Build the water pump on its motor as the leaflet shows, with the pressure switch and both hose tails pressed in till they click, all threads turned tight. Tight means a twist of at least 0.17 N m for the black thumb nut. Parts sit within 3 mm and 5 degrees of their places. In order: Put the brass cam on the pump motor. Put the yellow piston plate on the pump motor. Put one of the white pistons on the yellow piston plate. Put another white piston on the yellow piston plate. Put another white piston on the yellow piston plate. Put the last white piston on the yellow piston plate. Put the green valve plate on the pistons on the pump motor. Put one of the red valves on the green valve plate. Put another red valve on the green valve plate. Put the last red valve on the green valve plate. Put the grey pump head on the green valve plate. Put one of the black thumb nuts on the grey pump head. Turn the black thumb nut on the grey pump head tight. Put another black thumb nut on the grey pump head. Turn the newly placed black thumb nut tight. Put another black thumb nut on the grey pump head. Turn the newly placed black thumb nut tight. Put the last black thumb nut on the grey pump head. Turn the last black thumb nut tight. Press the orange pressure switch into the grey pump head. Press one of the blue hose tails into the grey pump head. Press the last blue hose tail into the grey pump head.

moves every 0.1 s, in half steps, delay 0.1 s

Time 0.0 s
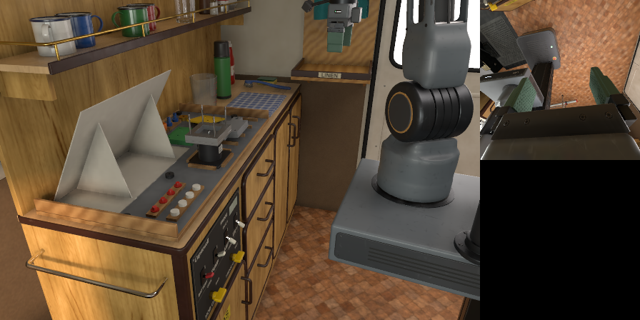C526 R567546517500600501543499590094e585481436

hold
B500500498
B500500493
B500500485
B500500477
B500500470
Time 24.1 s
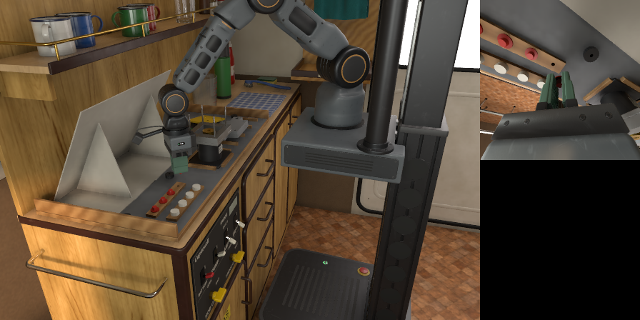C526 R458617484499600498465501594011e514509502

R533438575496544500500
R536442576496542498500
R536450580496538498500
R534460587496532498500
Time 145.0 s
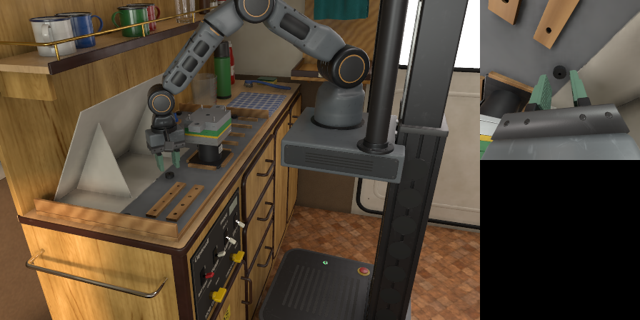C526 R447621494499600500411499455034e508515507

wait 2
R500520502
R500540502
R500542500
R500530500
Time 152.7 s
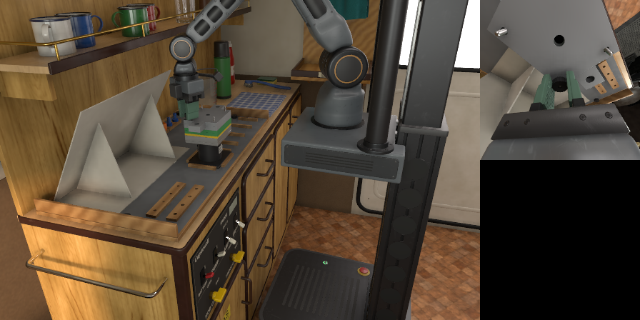C526 R461592516499600499565500424024e530492520

hold
R500502498500498500510
R500502498500498500508
hold
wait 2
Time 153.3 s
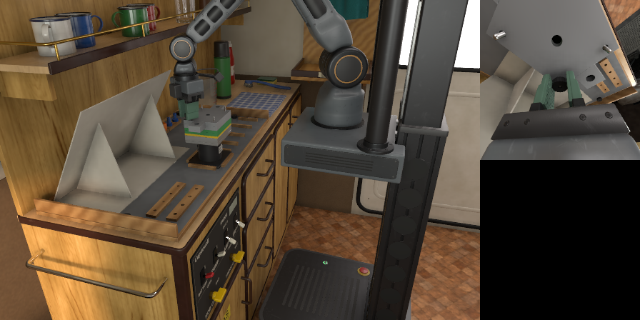C526 R461592516499600499563499423025e530492520

hold
R500500502500492500500
R500500502500456500500
R500498500500416500500
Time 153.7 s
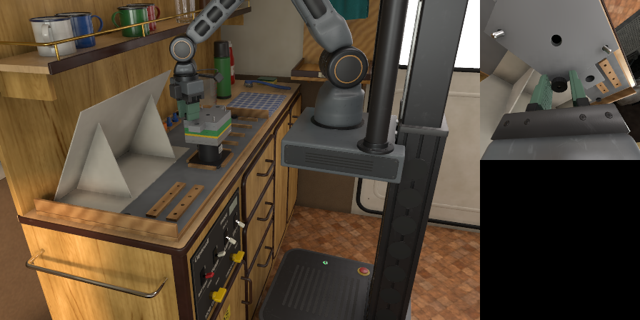C526 R461592516499600499565499424032e529492520

R500498500500396500500
R500500500500392500500
R500500500500392498500
R500500500498392498500
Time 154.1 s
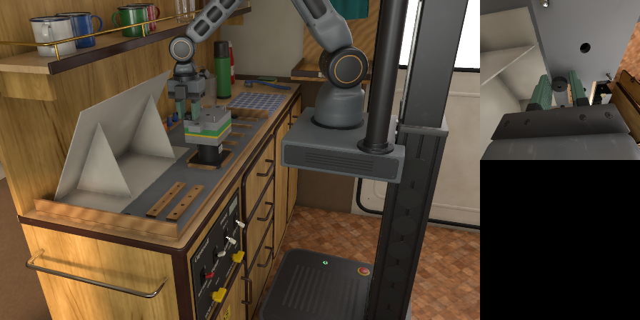C526 R461592516500600499599500484032e529492520

R500500500498392500500
R500500502500392500500
R500498502500392500500
R500498500498392500500
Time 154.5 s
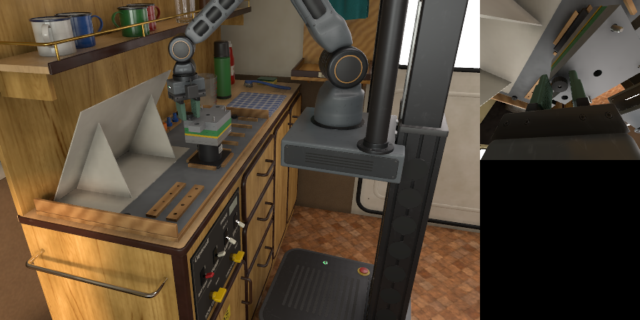C526 R461592516501600500580499560032e529493520

R500500500498392500500
R500500500500392500500
R500500500500392500500
R500500500500392500500
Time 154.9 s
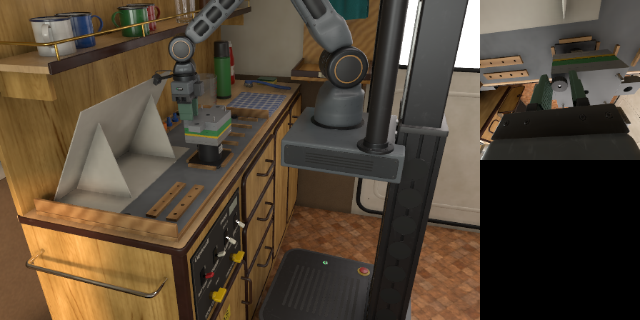C526 R461592516501600501513499599032e529493520

R500500500500392500500
R500500500500390500500
R500500500500390500500
R500500500500392500500
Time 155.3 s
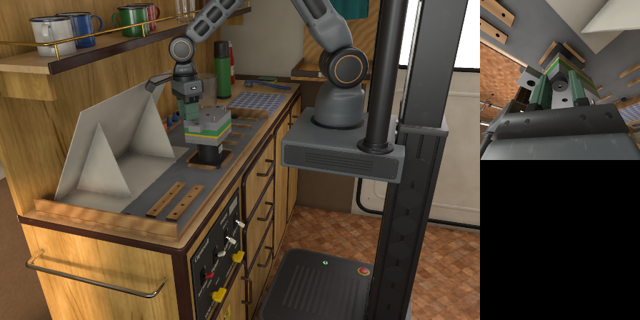C526 R461592516500600501438499578032e529492520

R500500500498392500500
R500500500498392500500
R500500502500392500500
R500500500500400500500
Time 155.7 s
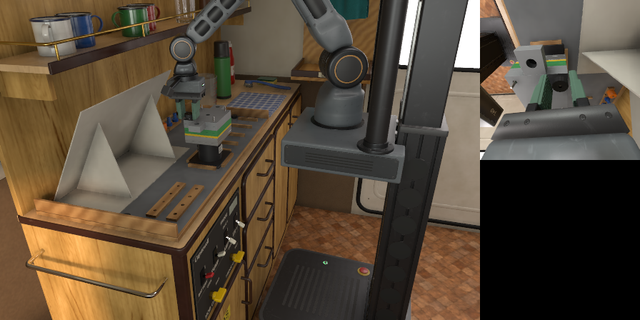C526 R461592516499600501400499509032e530492520

R500500500500436500500
hold
hold
R500498500500500500500
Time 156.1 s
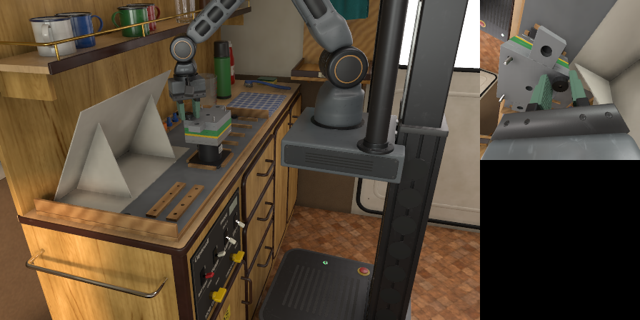C526 R461592516499600501408499462032e530492520

hold
R500500500
R500500500500500500487
hold
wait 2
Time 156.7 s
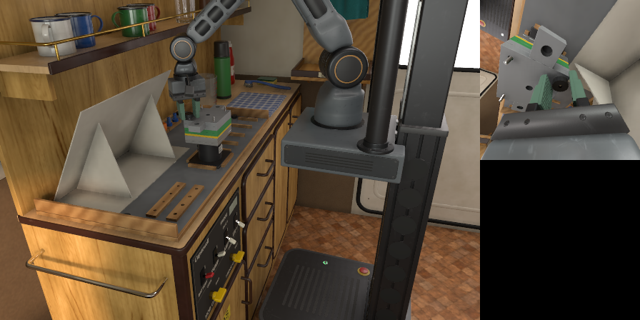C526 R461592516499600501408499462032e530492520

hold
hold
R502500500500508500500
R502500500500546500495
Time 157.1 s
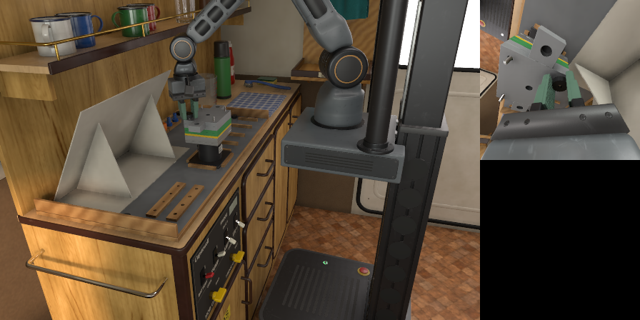C526 R461592516499600501408499462023e530492520

R502500500500584500500
R502500500500604500500
R502500500500610500500
R502500500500610500500
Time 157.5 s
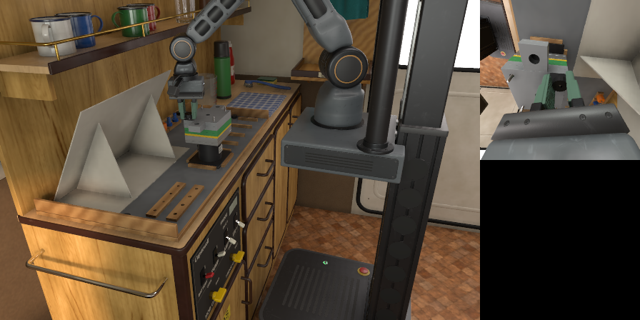C526 R461592516499600501401499512022e530492520

R502500500502608500500
R502500500502610500500
R502500500500610500500
R502500500500608500500
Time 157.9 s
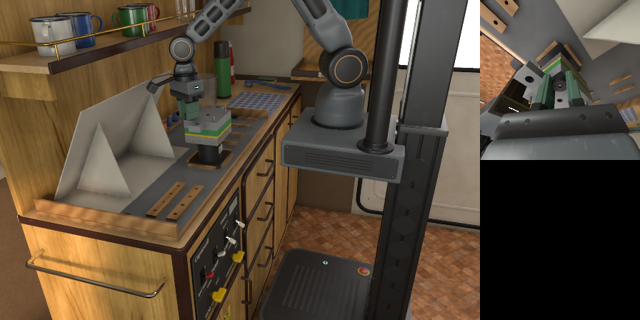C526 R461592516500600501440499580022e529492520

R502500500502608498500
R502500500502610498500
R502500500502610500500
R502500500502608500500
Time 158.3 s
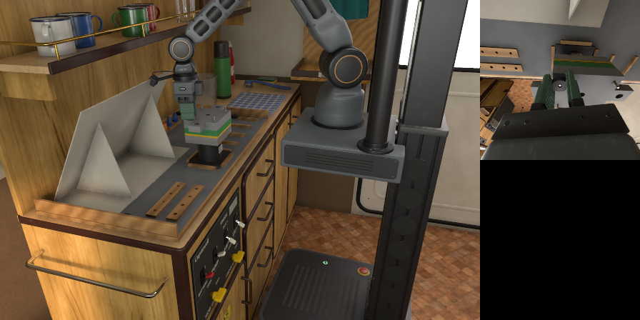C526 R461592516501600500516500599022e529492520

R500500500502608500500
R502500502500608498500
R502500502500610498500
R502500500502610498500
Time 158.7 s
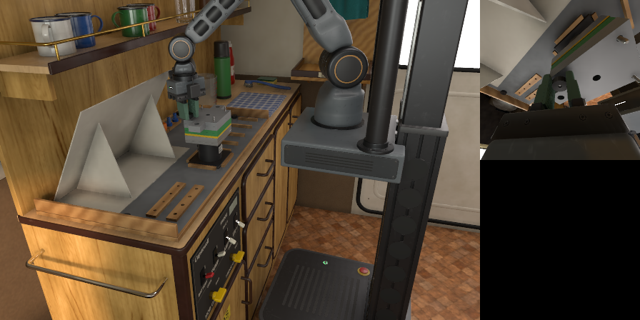C526 R461592516501600499582500557022e529492520

R502500500502608498500
R502500500502608498500
R502500502500608498500
R502500502500608500500
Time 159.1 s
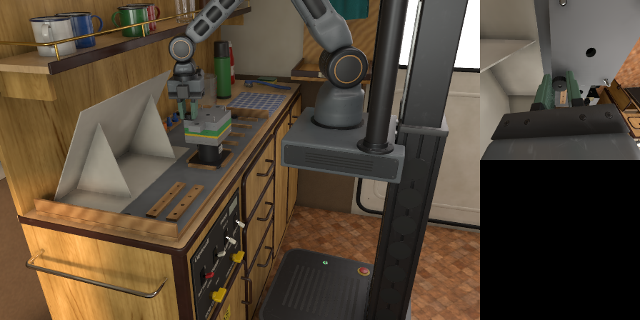C526 R461592516500600499598500480022e529492520

R502500502500602500500
R502500502500564498500
R502500500500524498500
hold
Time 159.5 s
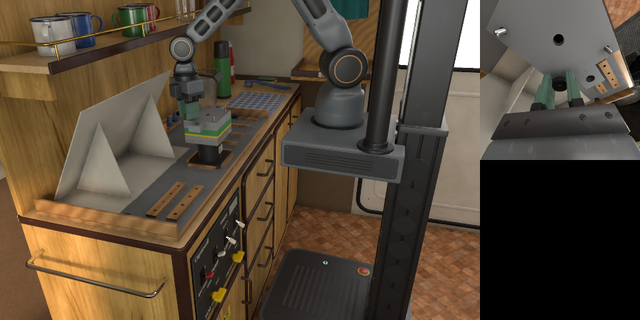C526 R461592516499600499564499423022e530492520

hold
R502500502500498500510
hold
hold
hold
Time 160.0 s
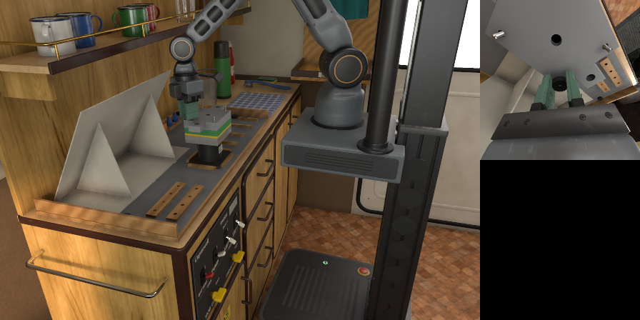C526 R461592516499600499563499422026e530492520

R500500500
hold
R500500500500492500500
R498500500500456500500
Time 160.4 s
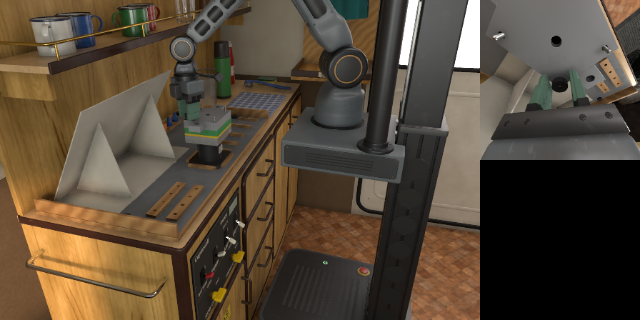C526 R462592516499600499563499423032e530492520

R498500500500416500500
R500500500500396500500
R502500500500392500500
R500500500500392500500
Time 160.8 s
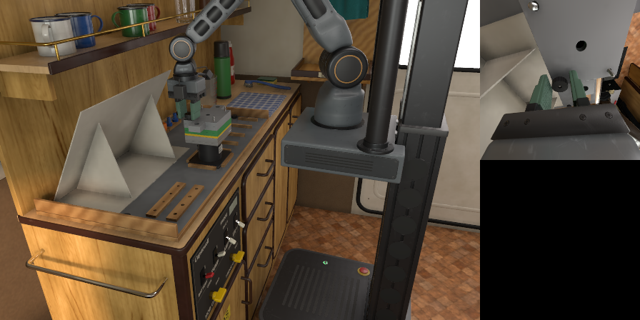C526 R461592516500600499596500473032e529492520

R500500500500392498500
R500500500500390498500
R500500500498390500500
R500498500498392500500
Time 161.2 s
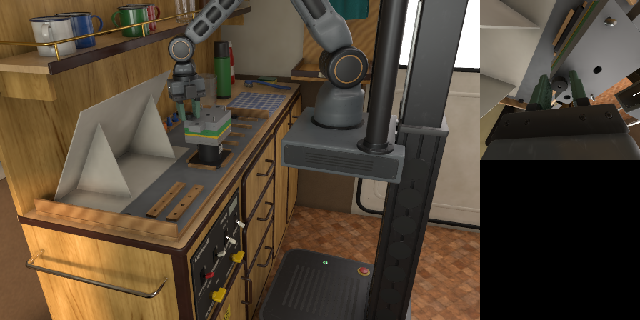C526 R461592516501600500586499551032e529493520

R500498502500392500500
R500500500500392500500
R500500500500392500500
R500500500500392500500
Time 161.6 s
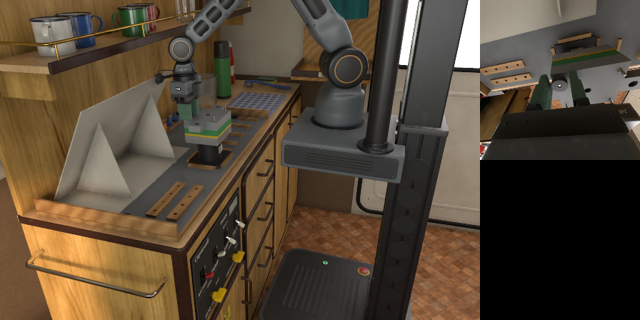C526 R461592516501600501523499597032e529493520

R500500500498392500500
R500500500498392500500
R500500500500392500500
R500500500500392500500
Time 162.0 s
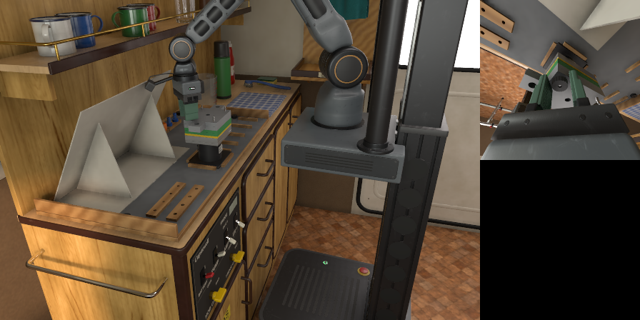C526 R461592516500600501447499585032e529492520

R500500500500390500500
R500500500500390500500
R500500500500392500500
R500500500500392500500
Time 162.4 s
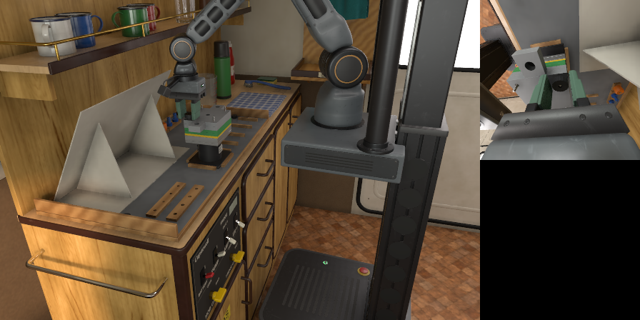C526 R461592516499600501402499520032e530492520

R500500502500400500500
R500500500500436500500
R500500500
hold
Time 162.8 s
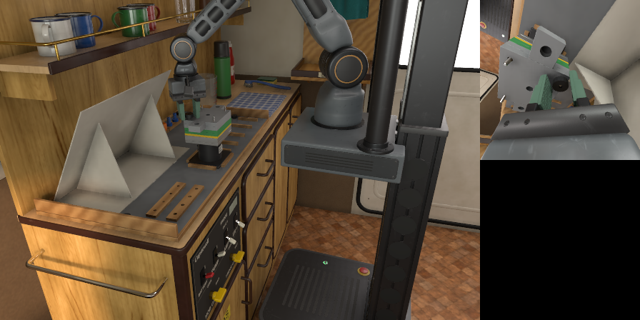C526 R461592516499600501407499462032e530492520

R500500500500500500500
hold
R500500500500500500487
hold
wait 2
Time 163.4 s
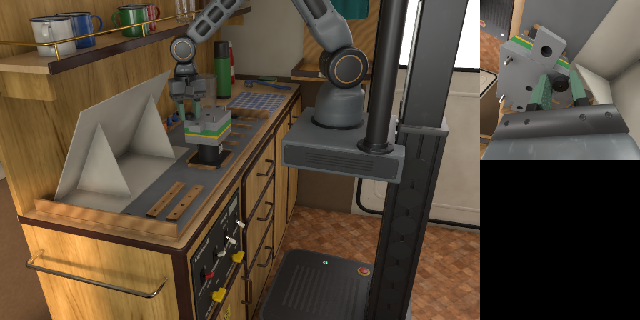C526 R461592516499600501407499462030e530492520

hold
hold
R502498500500508500500
R502498500500544500494
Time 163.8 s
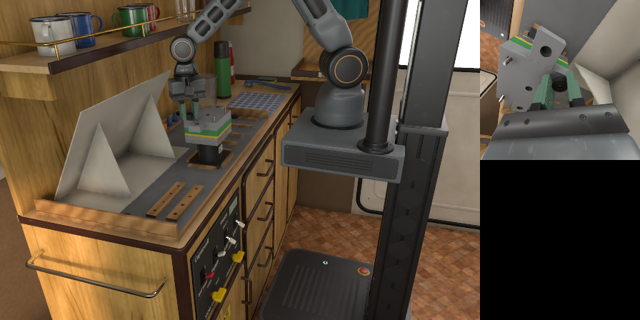C526 R461592516499600501407499463024e530492520

R502500500500584500500
R502500500500606500500
R502500500500610500500
R502500500500610500500
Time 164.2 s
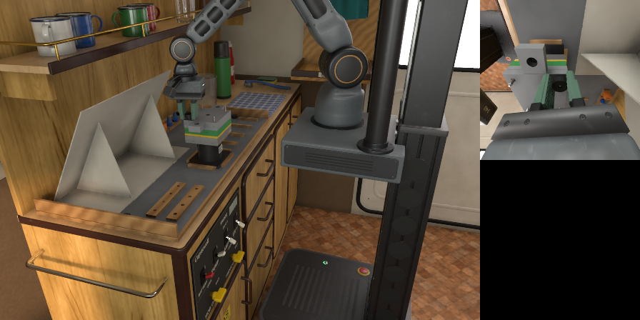C526 R461592516499600501403499523024e530492520

R502500500500610500500
R502500500500610500500
R502500500500610500500
R502500500502610500500
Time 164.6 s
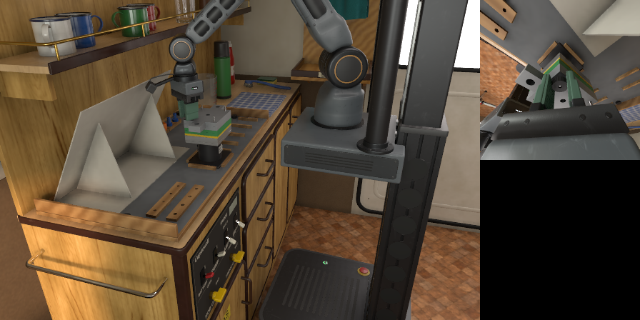C526 R461592516500600501449499586024e529492520

R502500500502610500500
R502500500502610500500
R502498502502610500500
R502500502500610498500
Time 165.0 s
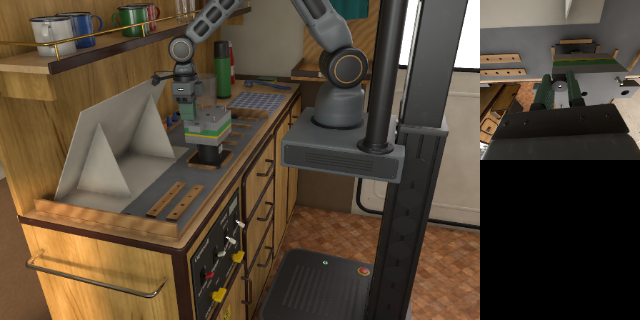C526 R461592516501600500526500596024e529493520

R502500500500608498500
R502500500502608498500
R502498500502610500500
R502500500502610500500
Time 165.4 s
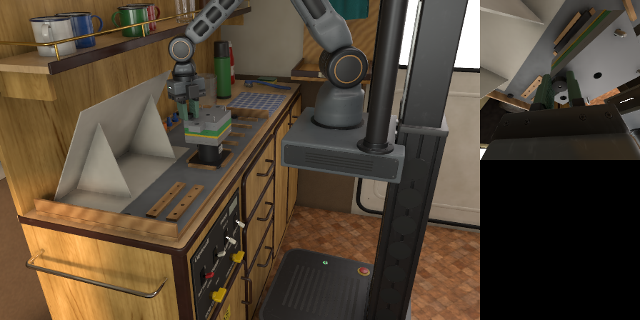C526 R461592516501600499588500548024e529493520

R502500500500608498500
R502500500500608498500
R502498502500608498500
R502500502500610498500
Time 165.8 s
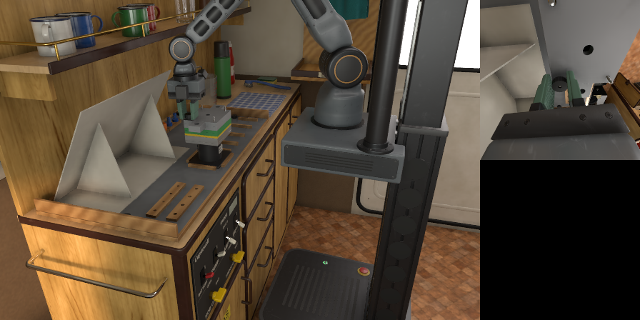C526 R461592516500600499595500470024e529492520

R502500502500602498500
R502500500500564498500
R502498500500524498500
hold
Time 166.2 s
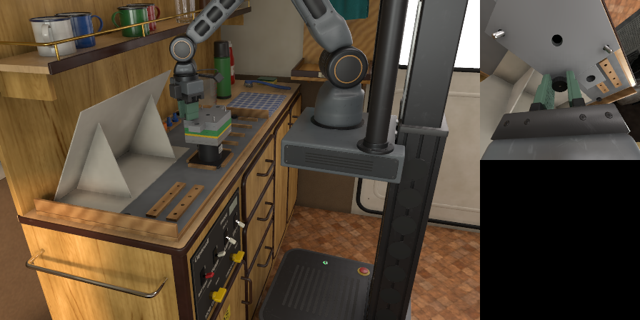C526 R461592516499600499563499422024e529492520

hold
R502498502500498500510
R502498502500498500508
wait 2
R500500500500492500500
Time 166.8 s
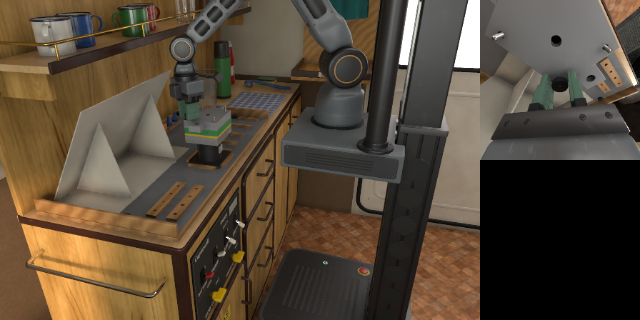C526 R461592516499600499563499422032e530492520

R498502500500456498500
R498500500500416500500
R500500500500396500500
R500500500500390500500
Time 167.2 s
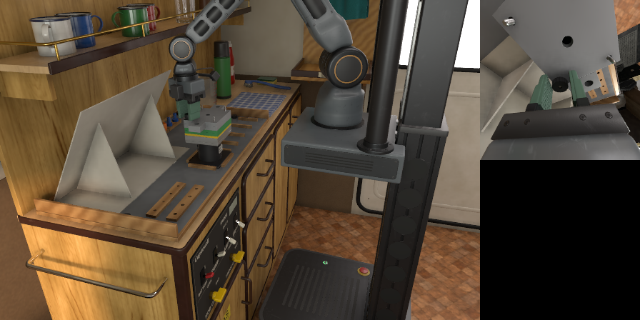C526 R461592516500600499584499445032e529492520

R500500500498390500500
R500500500498392500500
R500500500500392500500
R500500500500392500500
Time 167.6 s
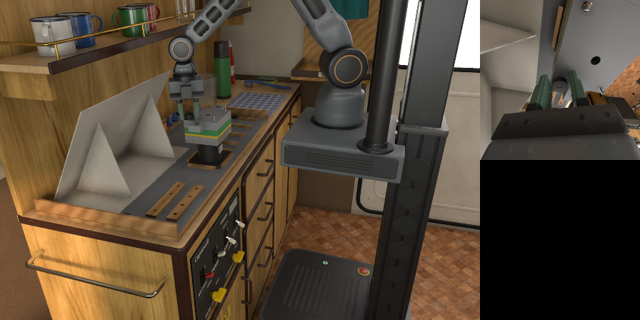C526 R461592516501600499597500522032e529493520

R500500500500392500500
R500500500500392500500
R500500500500392500500
R500500500500392498500
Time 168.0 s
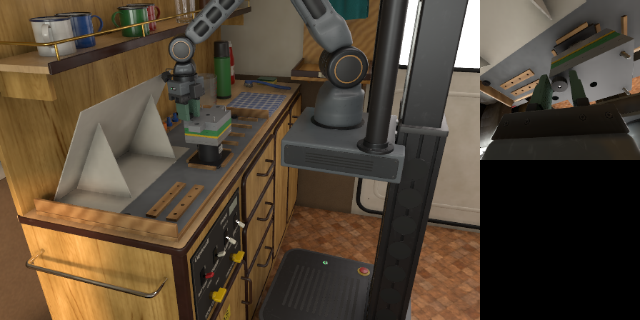C526 R461592516501600500552499586032e529493520

R500500500500390498500
R500500500498390500500
R500500500498392500500
R500498502500392500500
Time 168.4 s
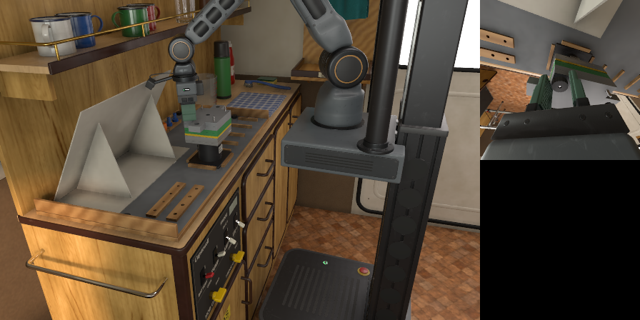C526 R461592516501600501474499596032e529493520

R500500500500392500500
R500500500500392500500
R500500500498392500500
R500500500498390500500
